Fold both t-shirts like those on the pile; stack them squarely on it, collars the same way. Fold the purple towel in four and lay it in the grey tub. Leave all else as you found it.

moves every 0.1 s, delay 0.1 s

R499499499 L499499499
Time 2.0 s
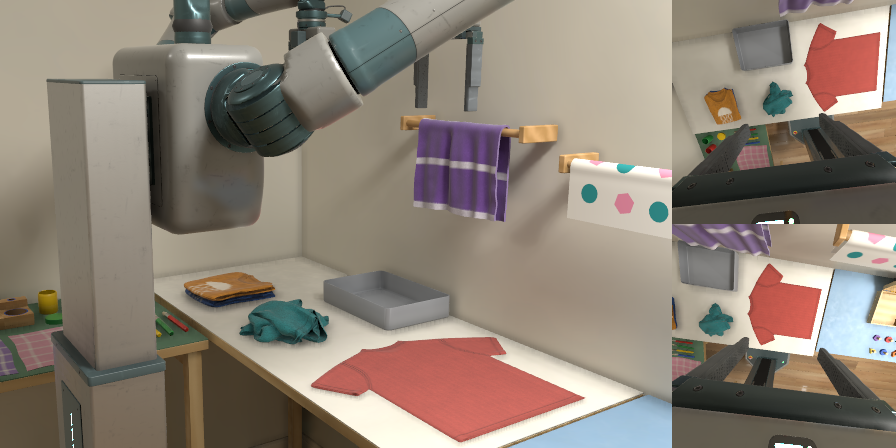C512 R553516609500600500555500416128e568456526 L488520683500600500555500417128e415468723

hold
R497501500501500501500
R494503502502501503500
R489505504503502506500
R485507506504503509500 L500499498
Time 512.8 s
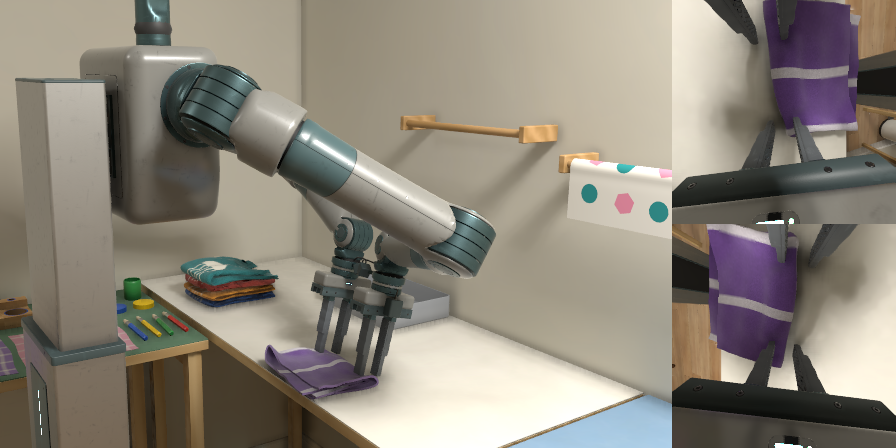C512 R517653617479597486581526553033e549566546 L497653648479597486419475447035e465545715

R487500492 L487500492
R489500493 L489500493
R491500494 L491499495
R494499496 L494499497
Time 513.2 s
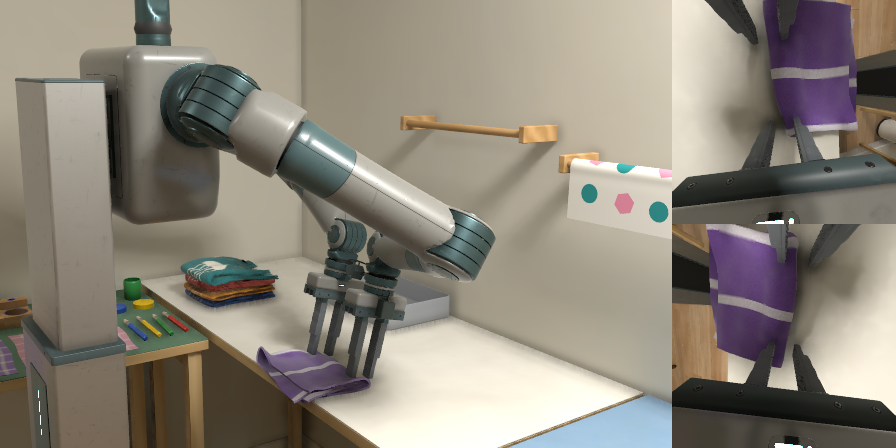C512 R513653614479597486581526553033e548567545 L493653645478597486419474447035e465546715

hold
hold
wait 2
R499494500e501493500 L499495500e502493499
R499486500e501485500 L499486500e502485499
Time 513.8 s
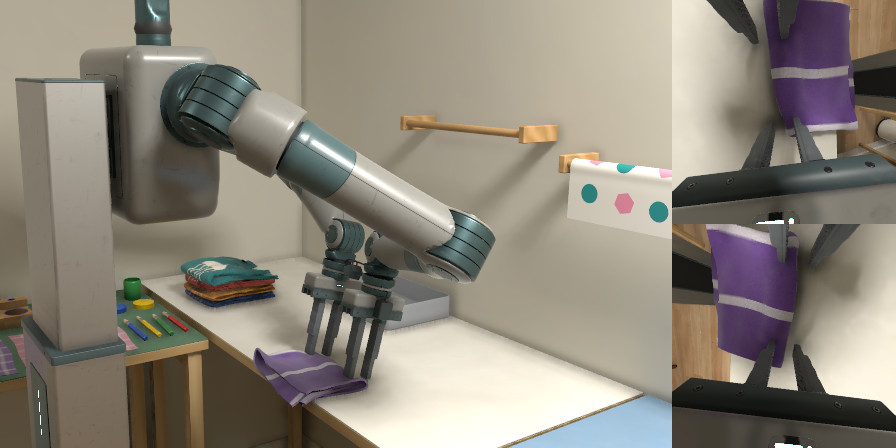C512 R513653613479597486581526553033e548567544 L492653645478596486419474447035e464546715

R499476500501501500500e501476500 L499476500e502476499
R499470500e501472500 L499470499e500473500
R499468500500500500500e501471500 L499469499e500472500
R499471500e500473502 L499471500e500473500
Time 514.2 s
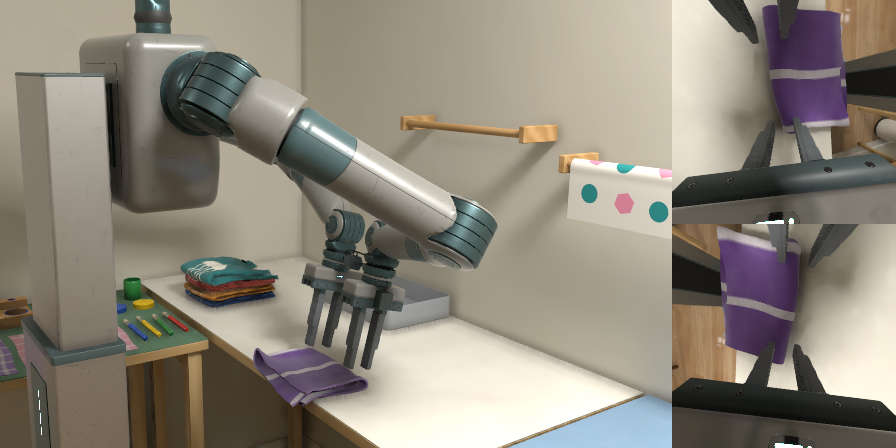C512 R513646613478597486581526553033e549560543 L492647645478597486419474447035e465539715

R499478500e499476502 L499478500e500477498
R499488500 L499487500
hold
hold
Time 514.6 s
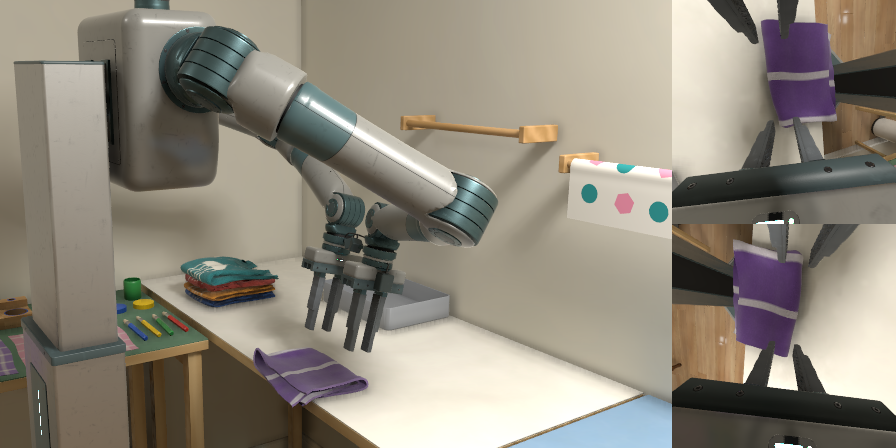C512 R513638613478597486581526553033e549551544 L492638645478597486419474447035e465531715

hold
hold
hold
R496497499502500498503 L497497498502500497503
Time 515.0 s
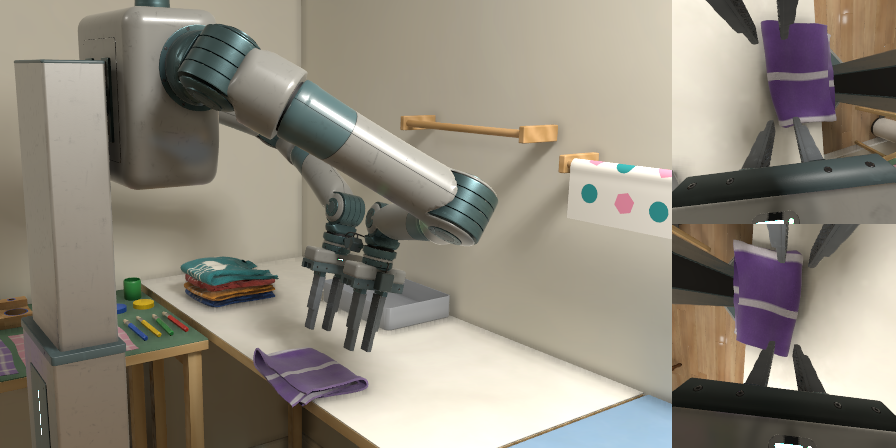C512 R513638613478597486581526553033e549551544 L492638645478597486419474447035e465531715

R494494497504500495507 L495495496504500495506
R489492494506500491500 L491492492506500491500
R486490493507500488505 L488490488507500488505
R482489491509500486500 L485489486508500486500
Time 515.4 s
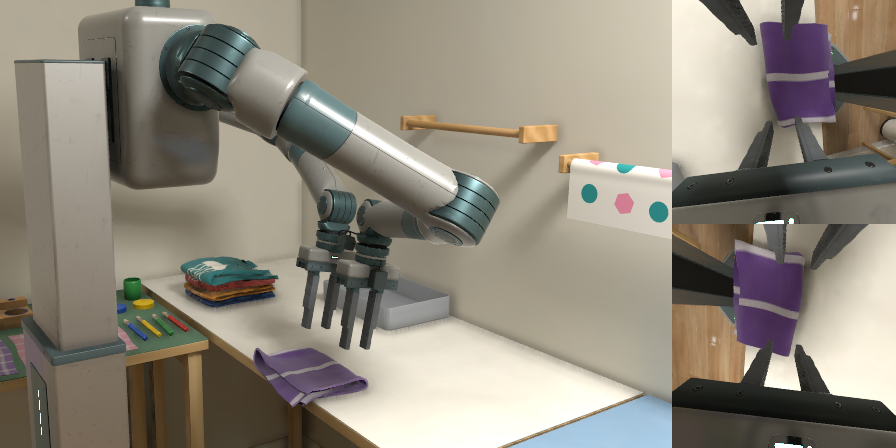C512 R511637612485598491582518554046e549551541 L490637643485598491418482446046e466529715

R481490490509500486505 L483490485509500486505
R479492489509500486500 L482492485509500486500
R479494488509500486506 L480494485509500486506
R477496487509500487500 L479496485509501486500
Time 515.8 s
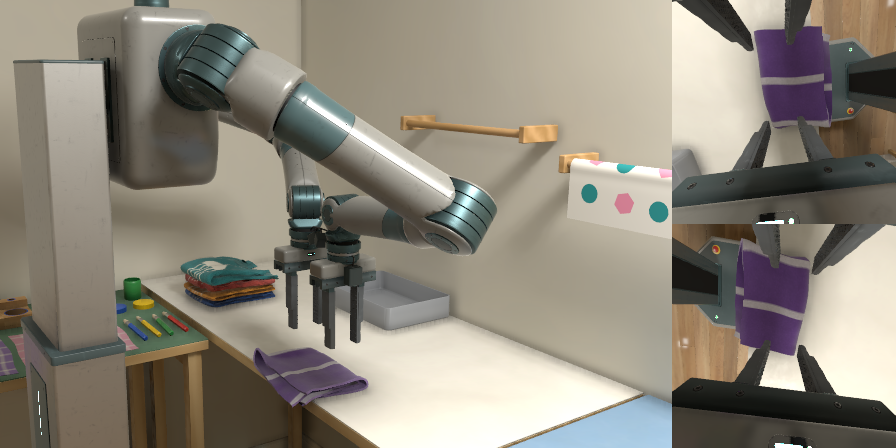C512 R504633609502600501584497555057e547554537 L485634638502600501417502445057e468530713

R476497486509500487505 L477498485509500487506e510520476
R475499485508500488500 L476498484508500488500
R474499484507500489506 L475499483507500490505
R474500483506500490500 L474500483507500490500
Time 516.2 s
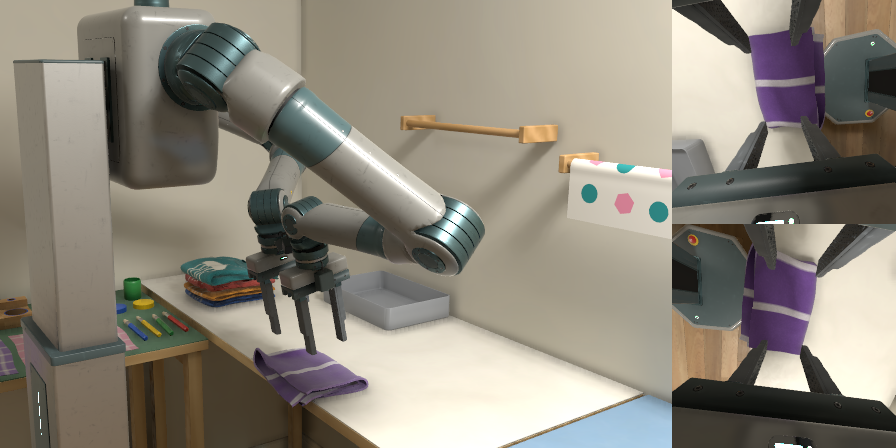C512 R496633604518598512582479554068e542560534 L477633633518598511418521446068e471536705

R474500484506500490508 L473500483507500490508
R475501484507500489500e478524498 L474501484507500489500
R476502485508500489507 L476502485508500489507
R479508487508500488500 L480508488508500489500
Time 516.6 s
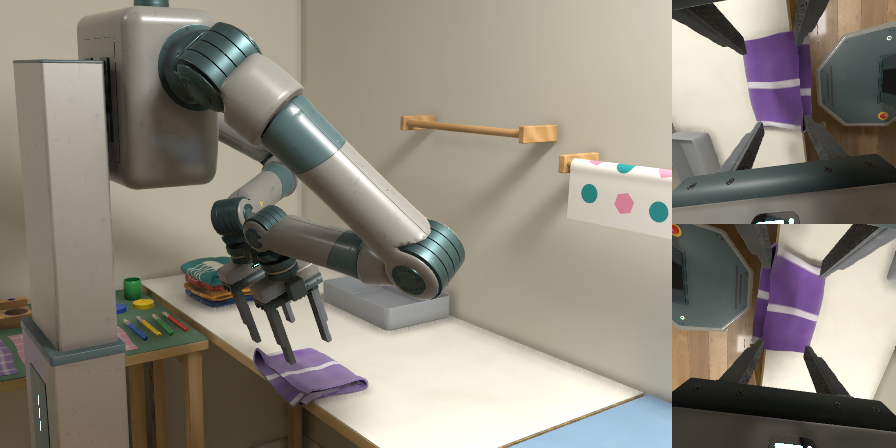C512 R488633598529594520578465551083e534569532 L469633627530594519422535449083e472547694

R483515490507500489504 L484515490508500489504e497531462
R488522493506500490500 L489522493506500490500e494528469
R492527496505500492505 L492527495505500492505e492525474
R495530498505500493500 L494530497505500493500
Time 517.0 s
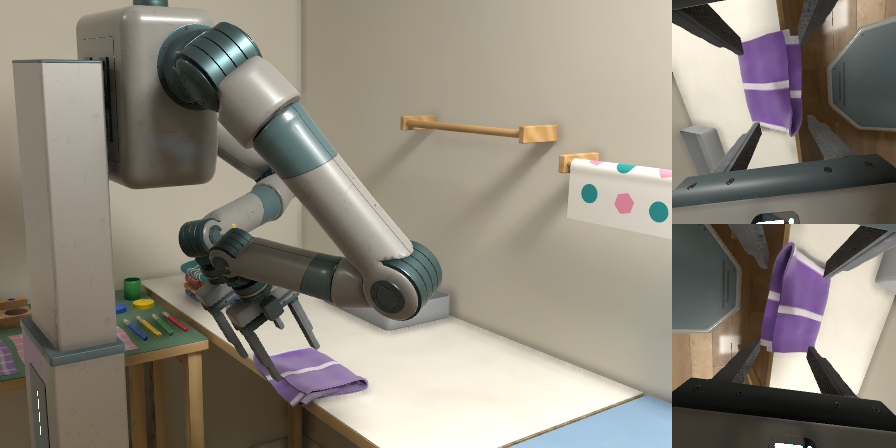C512 R482639595541587527573451547091e526577530 L464639623541587527427549452092e471559680

R497531499505500493500e482512490 L496531499505500493500e482527486
R500530501505500492500e479513484 L500530501505500492500e476530492
R505528504506500490500e477513482 L505529505506500490500e472530497
R512524509507500489500e482510488 L513525510507500489500e473526500
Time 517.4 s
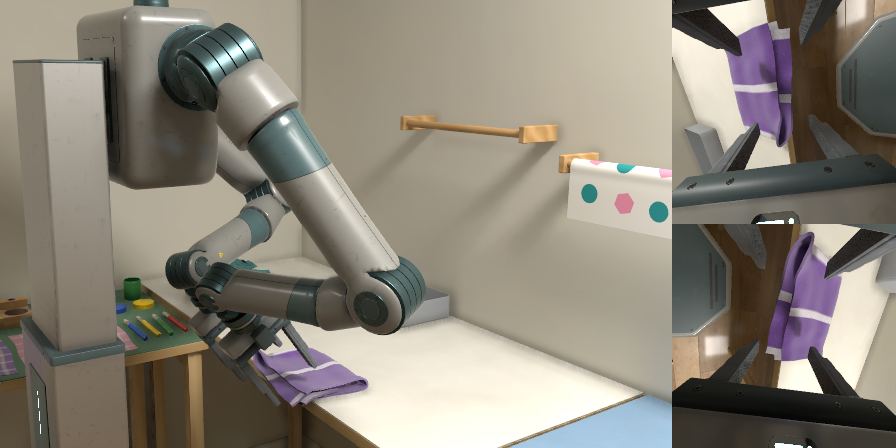C512 R482650595549581532568441544091e519582527 L463650623549581532432559456091e465569674

R517520512508499488500e489507497 L517521513508500488500e476522501
R519513513507499490500 L519514513507500489500e481515503
R516508511505500492500 L515508511505501491500e487510503
R510503507503500495500 L509503507e493504504
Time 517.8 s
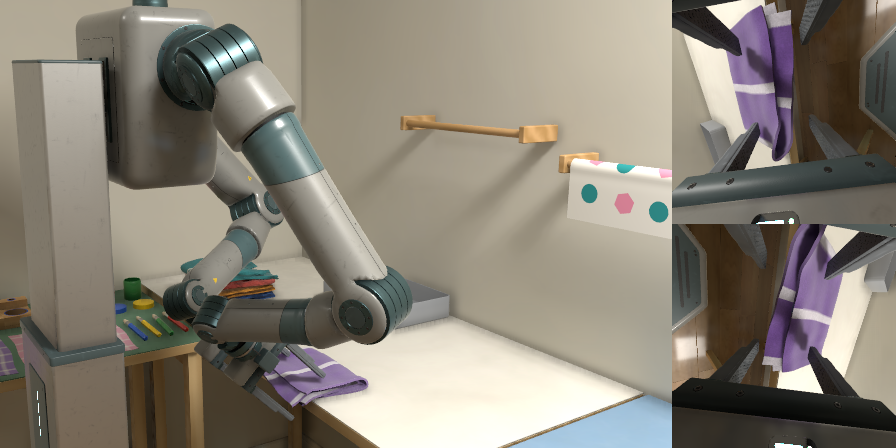C512 R488657598559571539559429539091e514585525 L469657627559570539441571461091e456577674

L503500503
hold
hold
hold
R498499500 Le497502502
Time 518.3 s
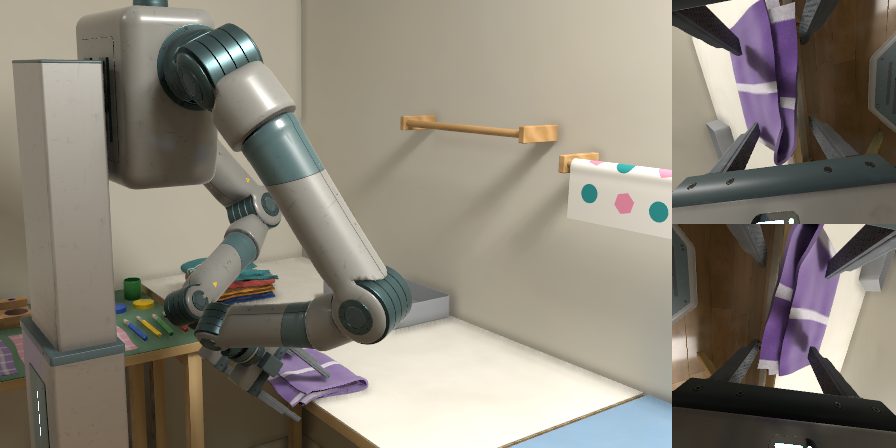C512 R490657599561568540557427537091e514585526 L471657628561568540443573463091e455578675

R498498500500500500494 L499499500500499500494e493504503
R497497499 L498498499e490506504
R497497499500500500495 L497497499501499499490e490506504
R497497499 L496497499e490507504
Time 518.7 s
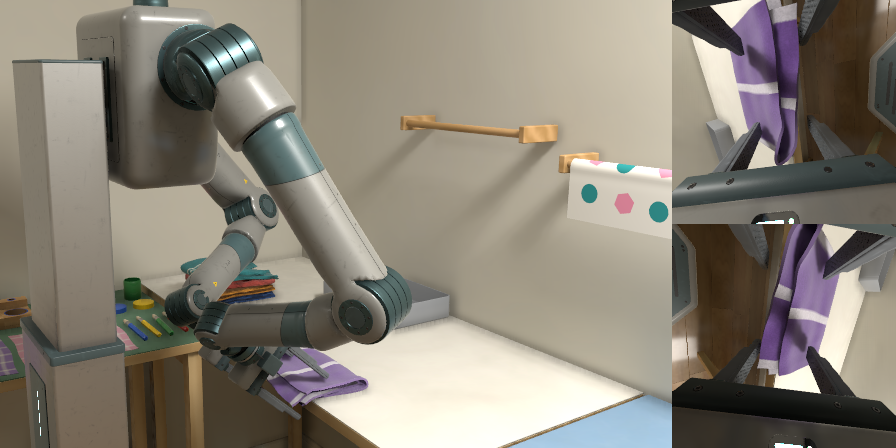C512 R489657599561568540557427537079e514585526 L471657628561568540443573462080e453579676

R497497499501500499496 L497496499500500499495e490506504
R497496499 L497496499e490506505
R497496499500500499495 L498496499500500499495e490505504
R497496499 L497496499e489506503
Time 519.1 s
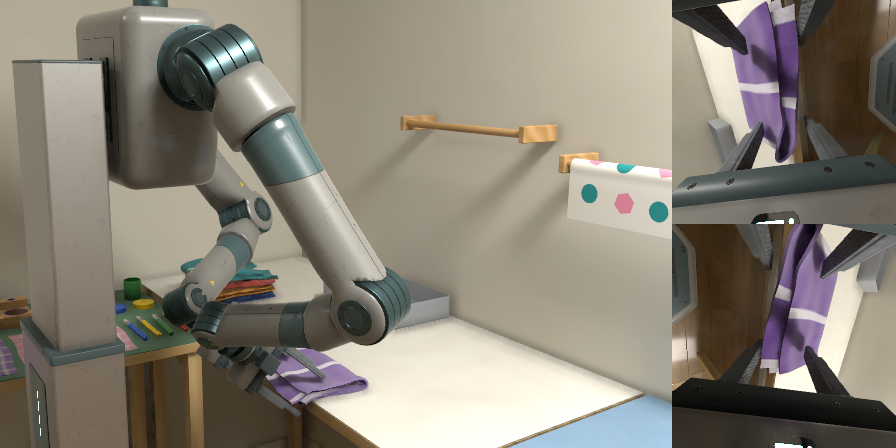C512 R489656599561567541556426537070e514586525 L470656628561568541444574463070e449581677

R497496499500500500495 L497496499501500499495e489506503
R497496499e497501495 L497496499e489506503
R497496499501500500493e495502492 L497496499500500499494e489506503
R497495499 L498496499e490505504
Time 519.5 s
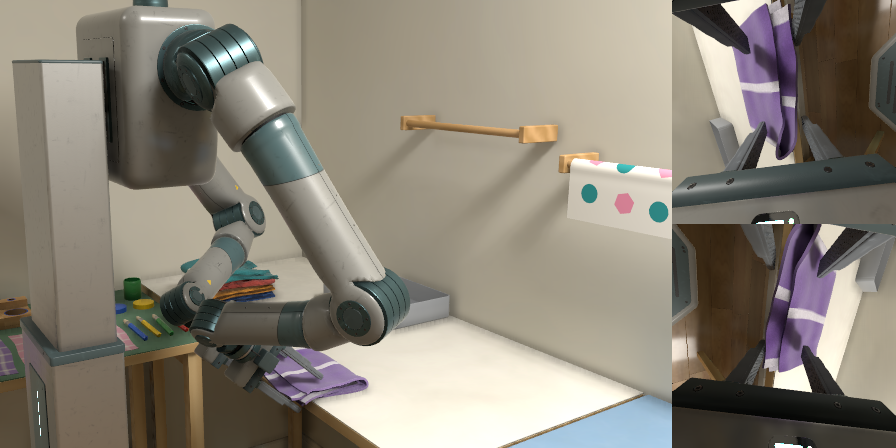C512 R488655599561568541557426537058e513586525 L469655627562567541444574463059e445584678

R498495499500500499493 L498496499500500500493e490504504
R498495499 L498496499e490504503
R498496499500500500493 L498496499500500500493e490505503
R497496499 L497496499e489505503
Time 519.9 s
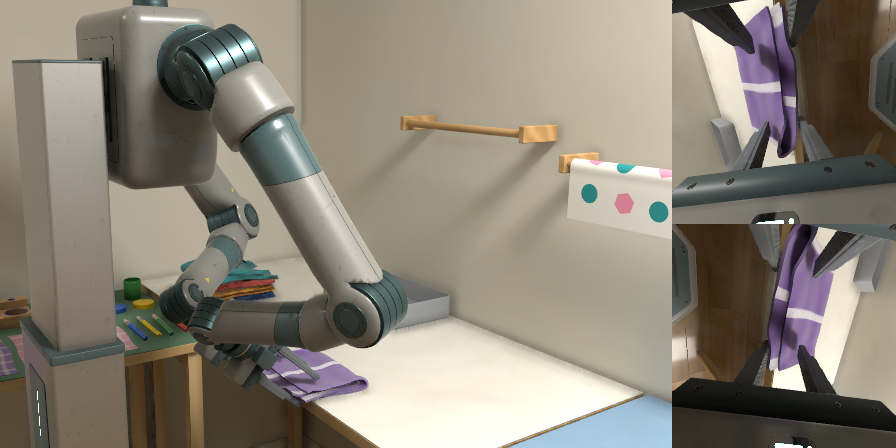C512 R488653598562567541556426537045e512586523 L469654627561567541444574463045e442585679

R498496499500500500497 L498495499500500499497e489505503
R498496499 Le489504503
L498497500
L498498500e493503503
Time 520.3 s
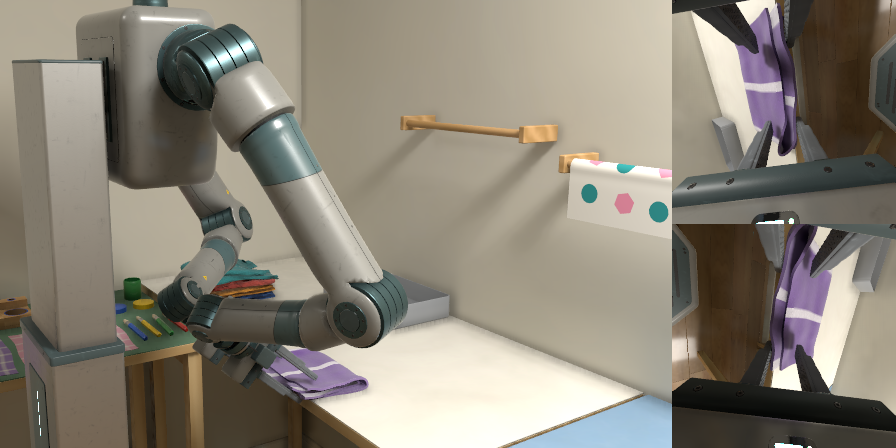C512 R487652598562567541556426537042e512586523 L468652627562567541444574463043e438587680

R499499500
hold
hold
R499499500500501500493 L499500500500500500492e496501501
R498500499500501500486 L498501499500500500485e492503502
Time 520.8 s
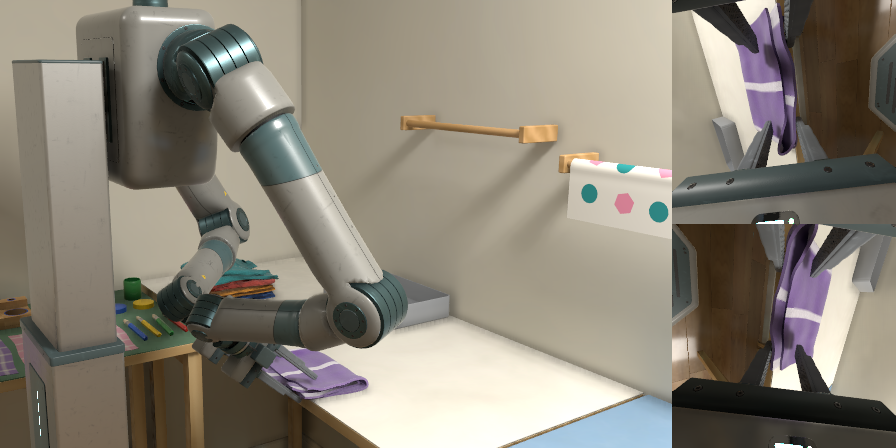C512 R487652598562567541556426537042e512586523 L468652627562567541444574463043e436588681

R498501499e495502496 L497501499e489505502
R497501499500500499492e494502493 L497501499500501500493e488505502
R498501499e494502493 L497501499e487505502
R498501499500500499493e497501497 L497502499500501499493e487505502
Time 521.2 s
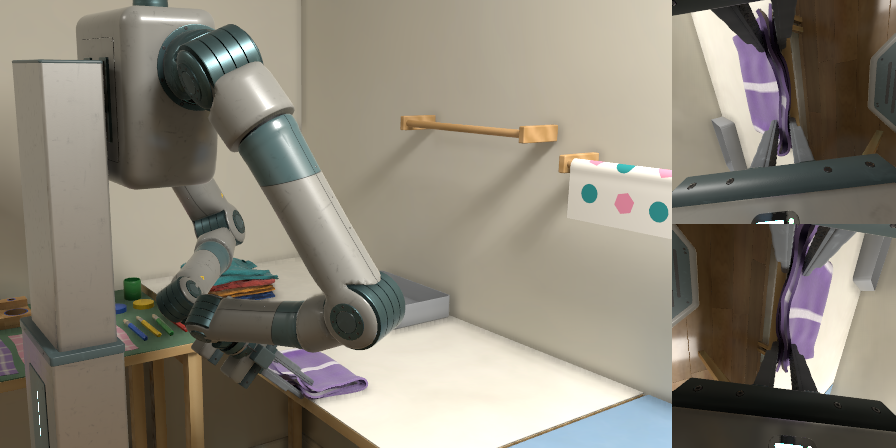C512 R487653598562567540557426536020e511587522 L468653626562567541444574463021e433589681

R498501499 L498502499e487505501
R497502499 L498502499e488505501
R498501499 L498501500500500500500
L498500500
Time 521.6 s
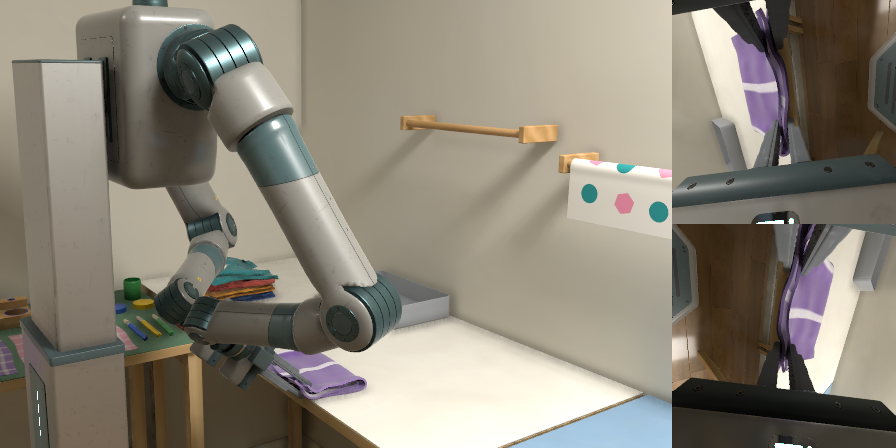C512 R486653597562567540556426536015e510587521 L467653626563567541444575463015e429591681

hold
R499500499500500500492 L499500500500500500493
R499500500500500500492 L499500500500500500493
R499500499500500500494 L499500500500500500495
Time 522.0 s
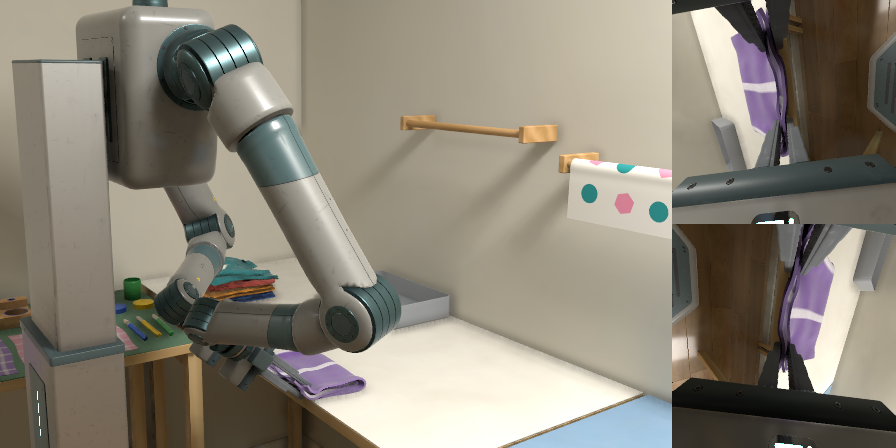C512 R486653597563567541556425536011e509587521 L467653626562567541444575464011e428592681

R499500500500500500494 L499500500500500500495
R499500499500500500495 L499500500500500500495
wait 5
R500497500499500501500 L500496500499500501500e497500503
R501492501498500502500 L501492501499500502500e495500506
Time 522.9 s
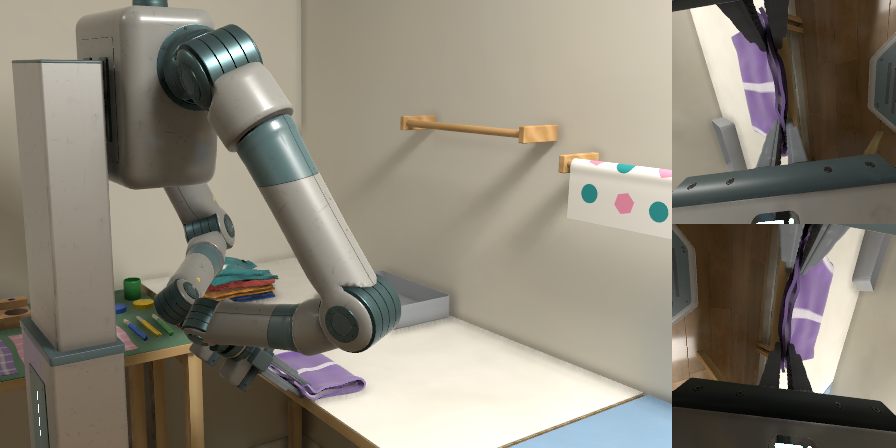C512 R486653597563566541556425536011e509587521 L467653626562567541444575464010e428592681

R503486503497500503500 L503486503498500503500
R505481504497500503500 L505481504498500503500
R507479505497500504500 L507478505497500504500
R508478506498499504500 L507478506497500504500
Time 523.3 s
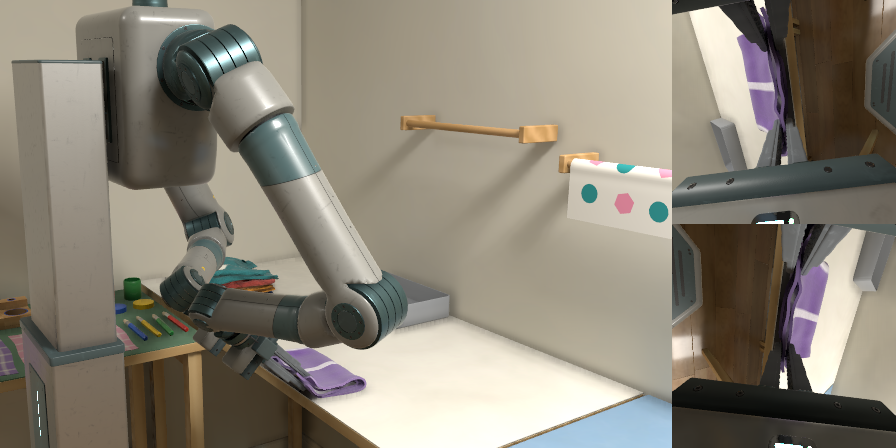C512 R487648598560570539559429539010e512586521 L469649627560570539441571462010e427591684

R509479507498500504500 L509479507498500504500
R510480507498500503500 L510480507498500503500
R511481508497500503500e515491508 L511480508498500503500
R511481508497500503500e516490508 L511481508498500503500
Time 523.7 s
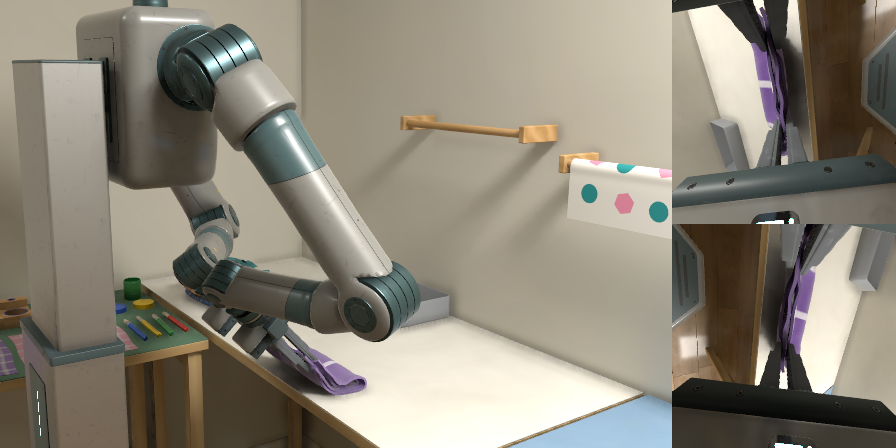C512 R491641600556574537562433541010e516583521 L472641629556574537438567459010e430588688

R512481509498500503500e516489508 L512481509498500503500
R513482509498500503500 L513482509498500503500
R513483509498500503500 L513482509498500503500e512487513
R513483509498500503500 L513483509498500503500
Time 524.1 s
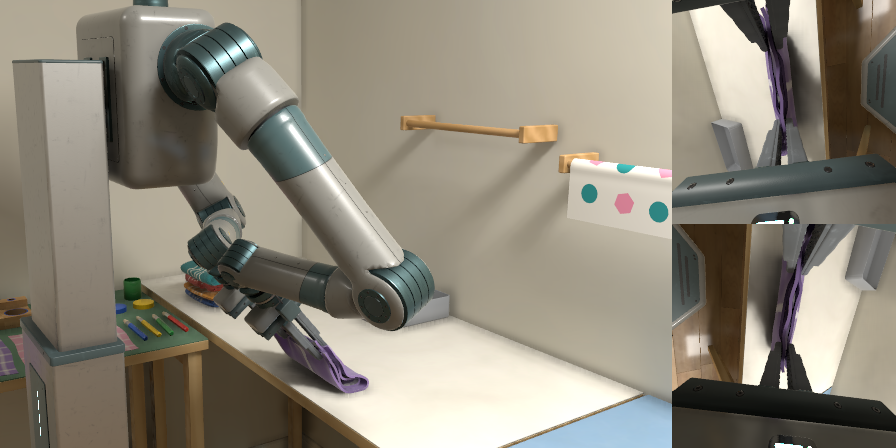C512 R496635603553577535564437543010e522579523 L477635632553578534435563458010e433584692

R513483509498500503500 L513483509498500503500
R513482510498500503500 L513483510498500503500
R513482510498500503500 L513482510
R513482511498500502500 L513483511499500502500
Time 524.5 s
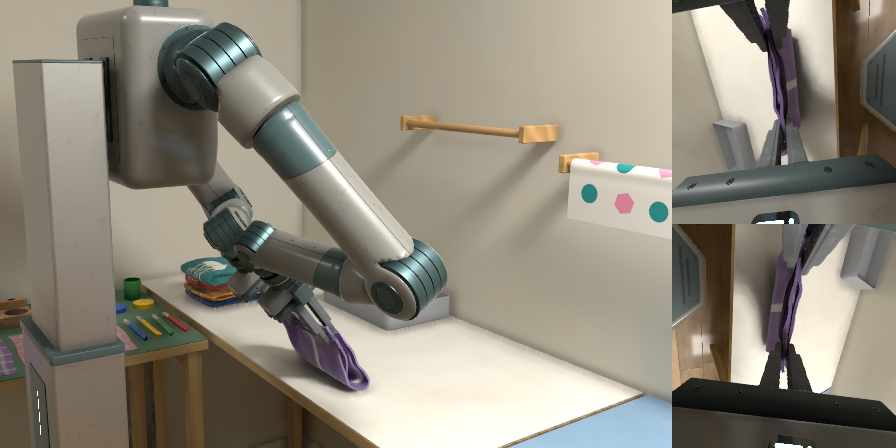C512 R501629607550580533567440544010e527575525 L482629635550580532433560456010e436580697

R513483511498500502500 L512483512499500502500
R512483512 L512483512499500502500
R512483513498500502500 L512483512499500502500
R511483513498500502500e514488513 L512483513499500502500
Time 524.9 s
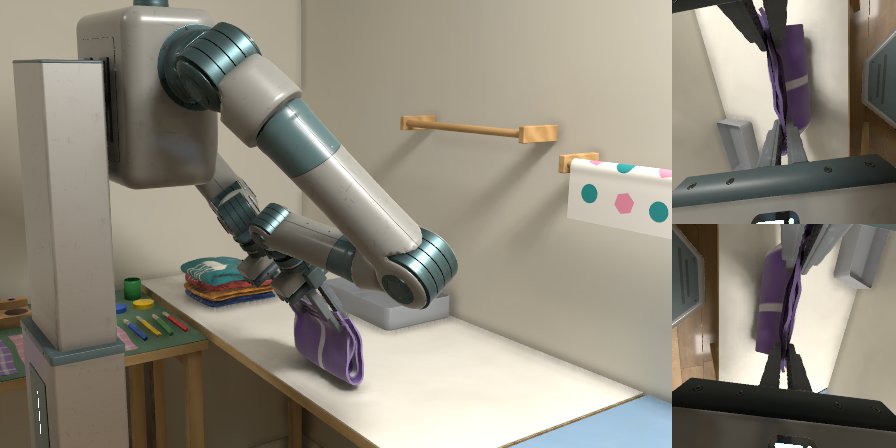C512 R505624611548582531568443545010e531572528 L486623640548582531431558455010e439576701

R512483513e514487514 L512483513498500502500
R511484513499500502500 L511484514498500502500
R511485514499500502500 L511485514498500502500
R511485514498500503500 L511485514499500502500
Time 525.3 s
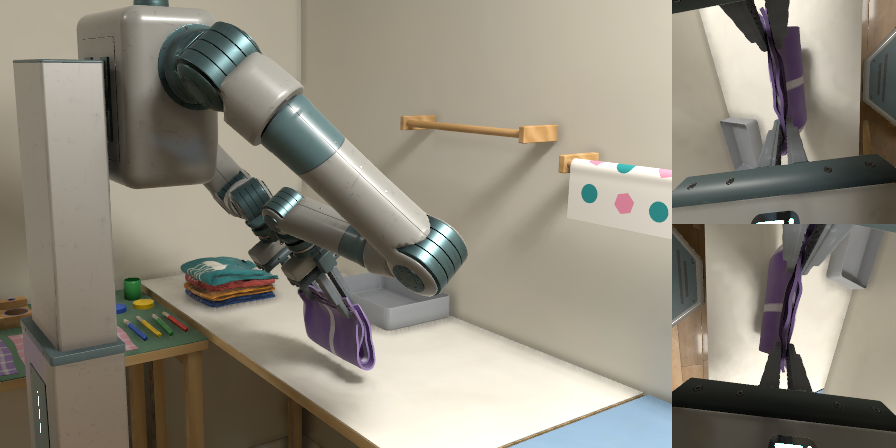C512 R510618615546583530569445546010e535568533 L491618644546584530430555454010e440571705

R509487512 L509487512
R507490510 L507490509499500501500
R503494505 L504494506
L501496502500500501500e504494504
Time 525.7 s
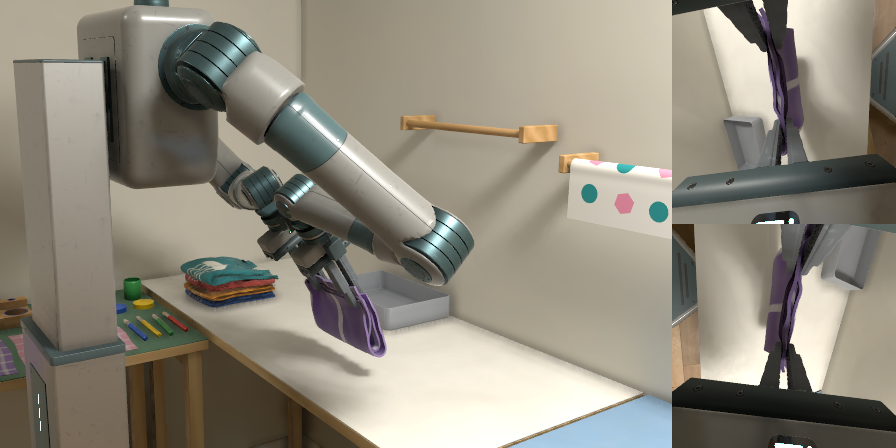C512 R513614619544585529571447547010e538565536 L494614648545585529429553454010e441567709

hold
hold
hold
hold
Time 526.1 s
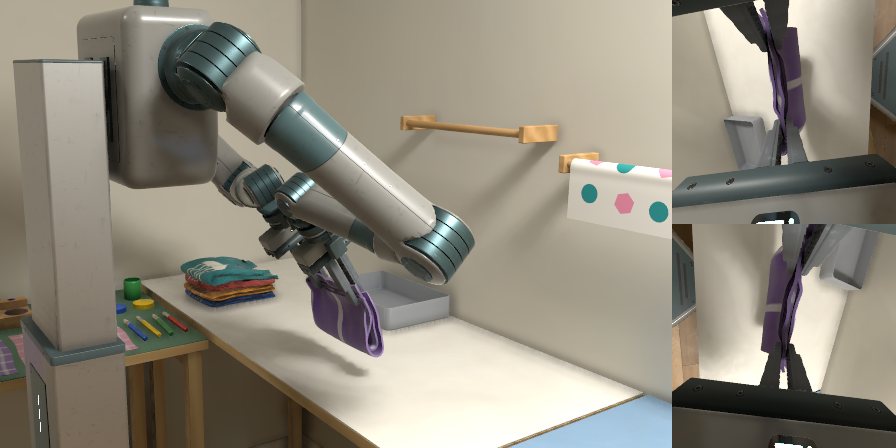C512 R514614620544585529571447547010e539565537 L495614648544585529429553454010e442566710

hold
R499499500
hold
hold
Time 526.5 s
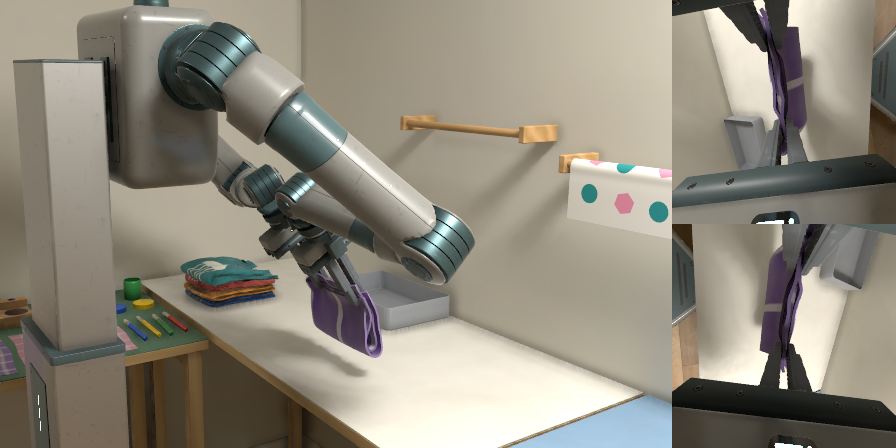C512 R514614620544585529571447547010e539565537 L495614648544585529429553454010e442566710

R500497505 L499498505
R501495511 L500495511
R502491521499500501500 L502491521499500501500
R503488529 L504488529
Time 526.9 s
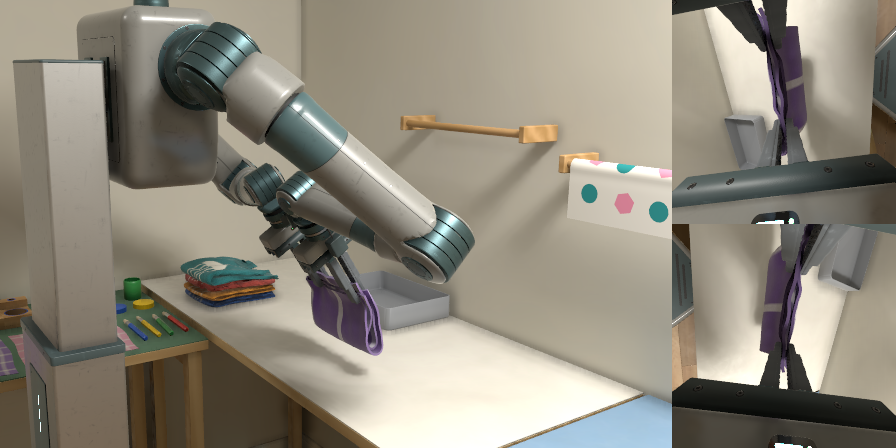C512 R514613622544585529571447547010e539565538 L495613651544585529429553454010e442565711

R504485535 L505486536
R505485537499500501500 L505485538
R506485538 L506485538
R506486537500500501500 L506486537499500501500
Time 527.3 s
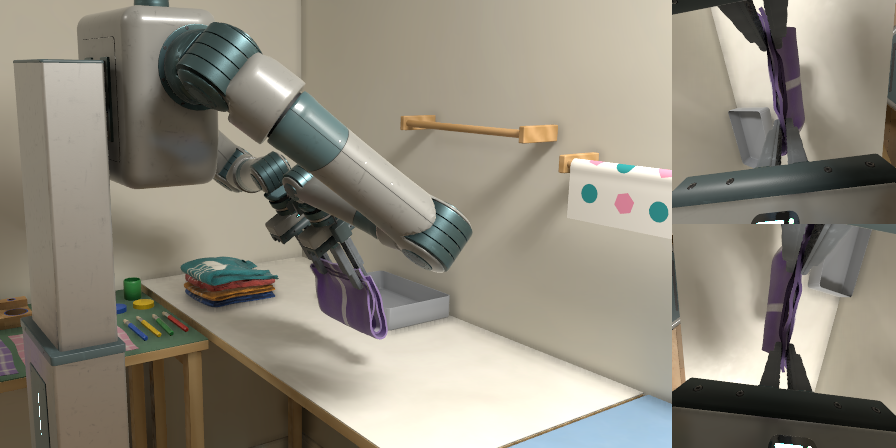C512 R516608634543586528571448548010e540564549 L497608663543586528428552453010e437559720

R507486537 L507486537
R507487537500500501500 L507487537
R508488537e503488532 L508488537
R508489538 L508490537
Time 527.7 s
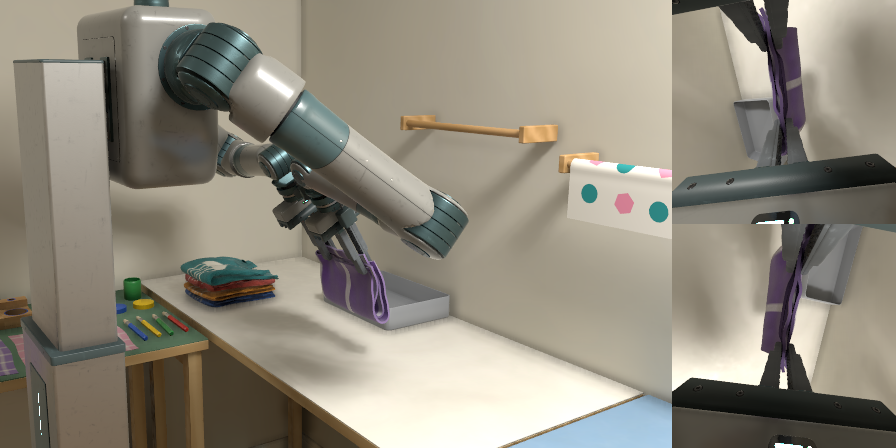C512 R519604647543586528572449547010e541561561 L500604676543586528428551453010e430551730

R508490538500500501500 L508490538500499501500e482476521
R508491538 L508491538499499501500e482476519
R509492537 L508492538
R509493537 L509493538
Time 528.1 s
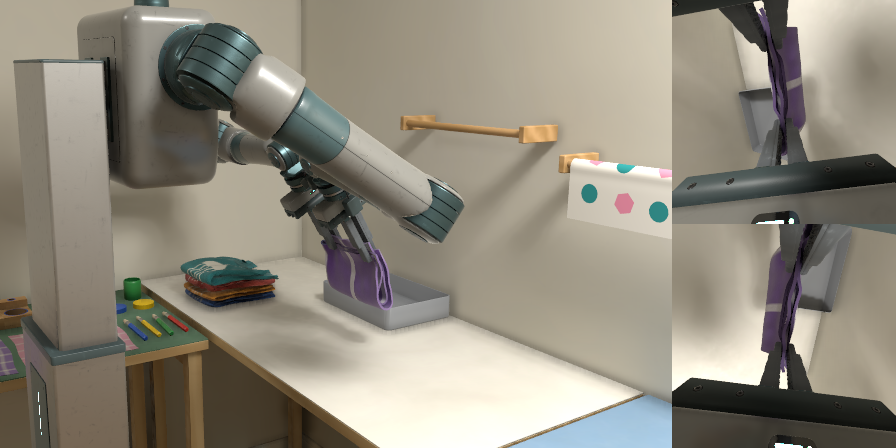C512 R522601661542587527572450548010e541557572 L503601690542587528428550452010e424543737

R509493538 L510494538
R509495538 L509495538
R508495538 L509496538
R509495538 L508495538
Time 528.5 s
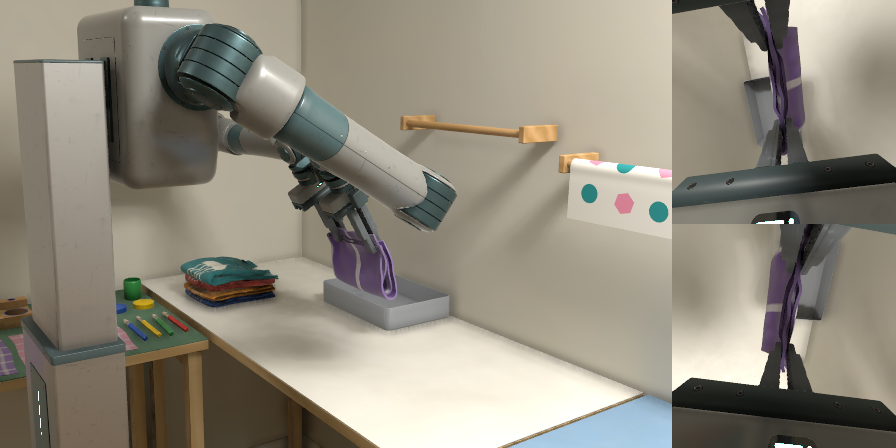C512 R525599675542587527572450548010e539554582 L506600703542587527428550452010e417537742

R509495538 L509495538
R509496538 L508495538
R509496538 L509496538
R510497537 L510496538
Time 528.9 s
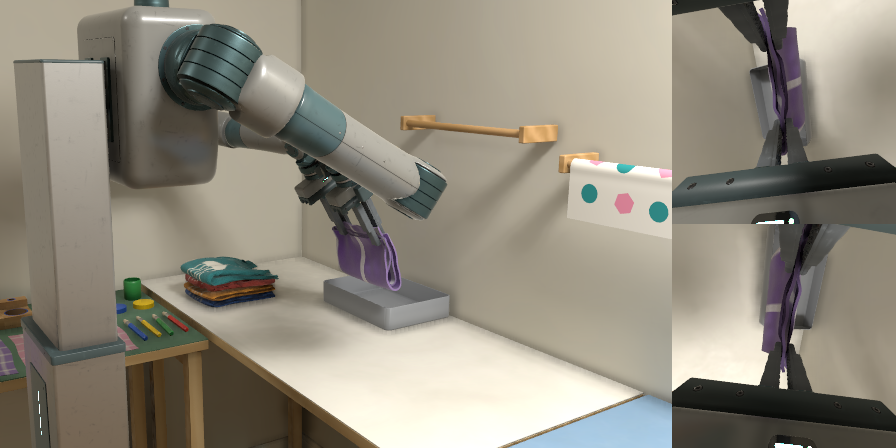C512 R529598689542587527572450548010e536551592 L510598717542587527428550452010e412532745

R511497537 L512496537
R514497536 L514496536
R516497535 L517497535e504490502
R519497534 L519498534
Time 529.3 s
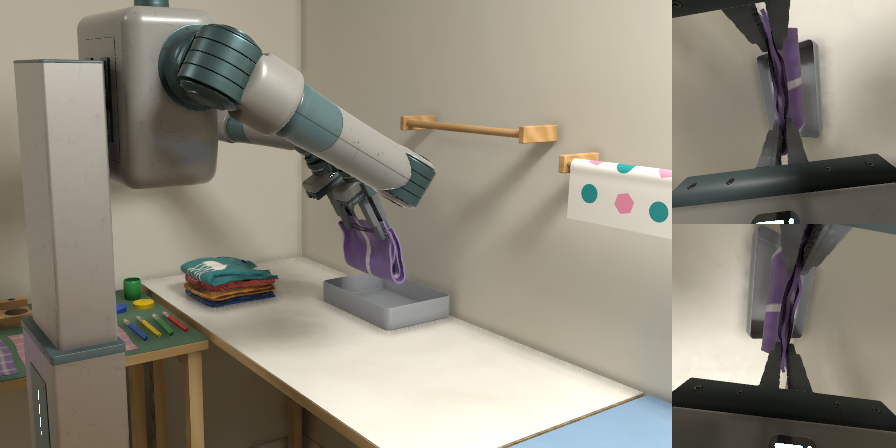C512 R533598702542587527572450548010e532547602 L514598731542587527428550452010e409529746

R522498532 L522498533
R524498531 L524499531
R526500529 L526499529
R527499529 L527500528501500499500
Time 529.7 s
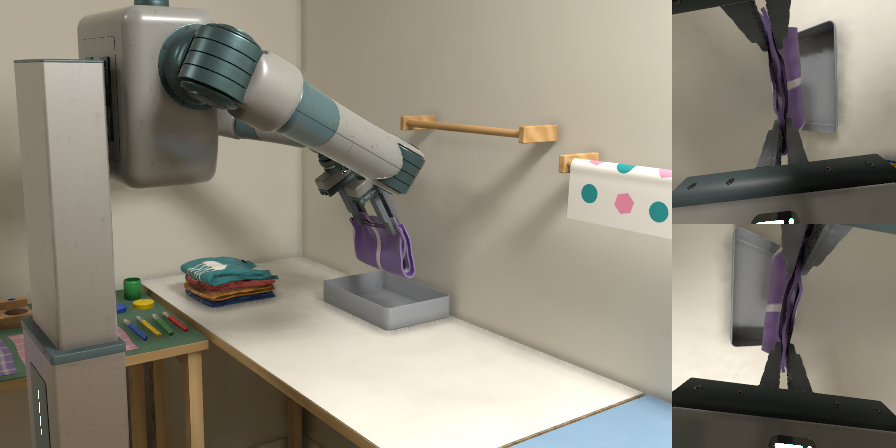C512 R541598714542587527573450548010e528542611 L522598743541587527428549452010e412527747

R529500527501500499500 L528500528
R529500526 L529500526
R526501521 L526500522501500499500
R522500516 L521500516
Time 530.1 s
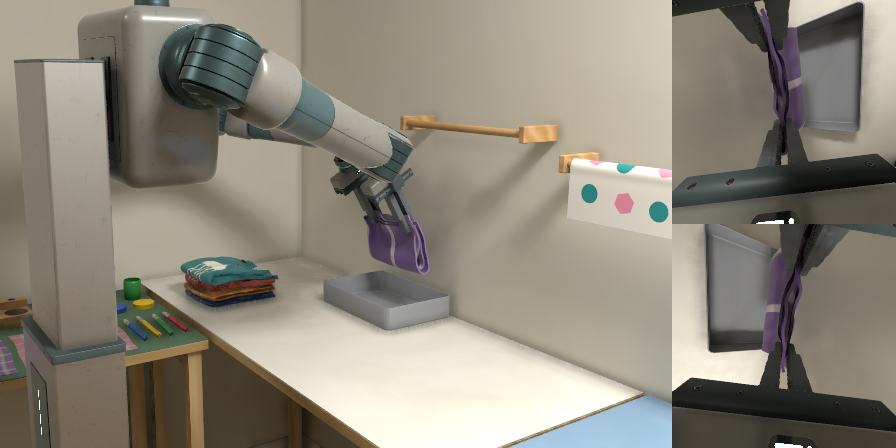C512 R551598724542587527572450548010e523537619 L532598753542586527428550452010e419527745

R514500508501500499500 L513500509
L506498503
R502498499
L500498499
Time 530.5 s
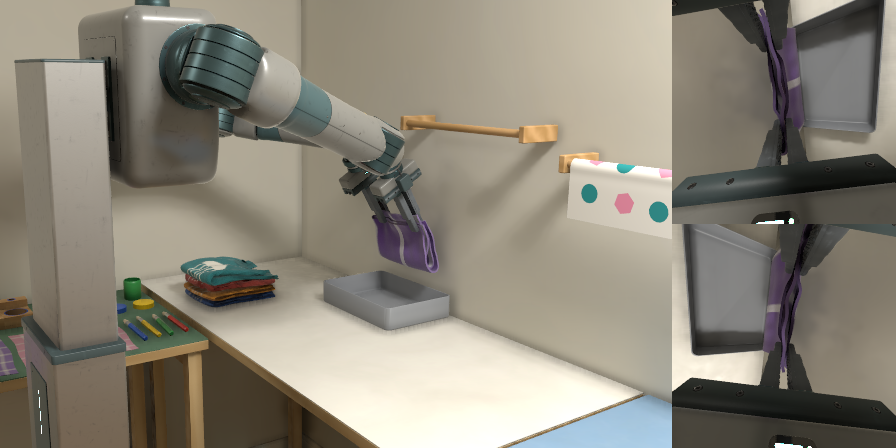C512 R556599728543586528572449547010e519534624 L537599757543586528428551452010e424527743

hold
hold
hold
hold
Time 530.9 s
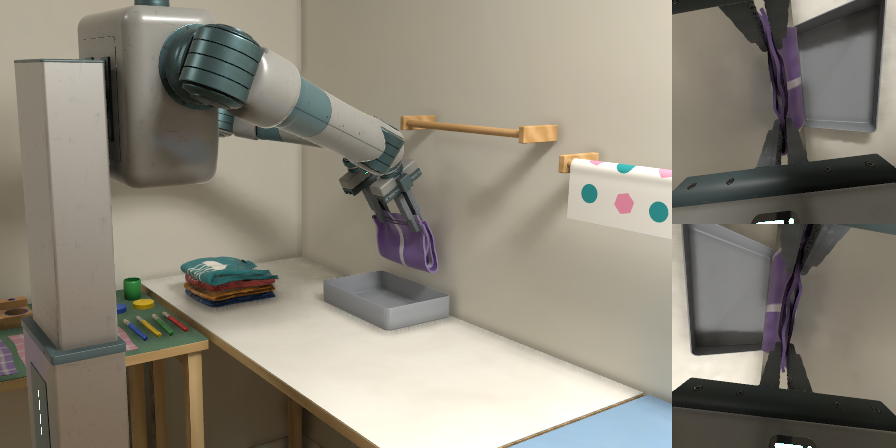C512 R556599728543586528572449547010e519534624 L537599757543586528429551452010e424527743

R499498496 L500498496
R500498496
hold
hold
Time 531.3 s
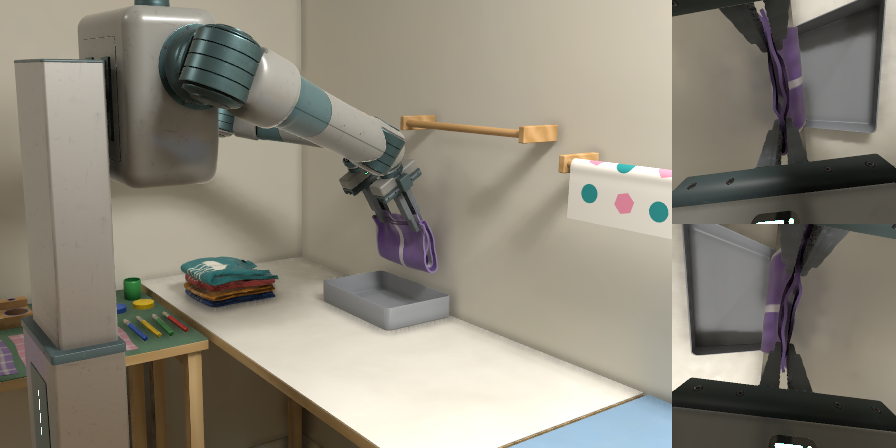C512 R556598728543586528572449547010e519534623 L537599756543586528429551452010e424527743

hold
hold
hold
R499499498
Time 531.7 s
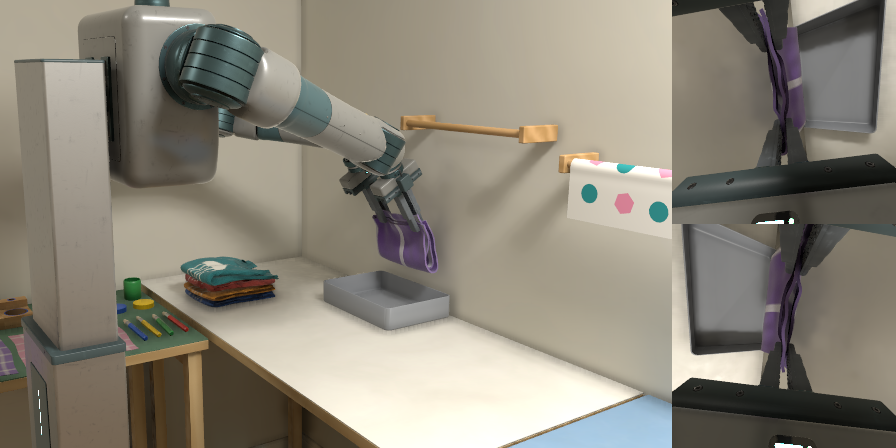C512 R556599728543586528572449547010e519534623 L537599756543586528429551452010e424527743

R499503498e499502503 L499503498e504503500
R499511498e499510503 L499511498e504511500
R499521498e498520503 L499521499e503522499
R500528498e496527503 L500528499e503529498
R500532498e495529503 L500532499e503532497
